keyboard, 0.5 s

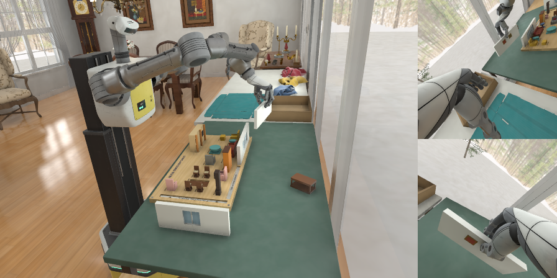R 231 421 1303, 2 100 0, 90 -1 -43, 8, tips 17 38 133, 25 63 135, 7 63 135, -11 45 62. L 131 360 1749, 0 100 0, -72 0 70, 104, tips 9 10 133, 25 -112 135, 7 -113 135, -11 -113 131. Base. Camera 596, -3 41 91, 100 8 0

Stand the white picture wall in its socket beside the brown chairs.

R> a63 r35 s96 e15 x8 ring 0 2 -2
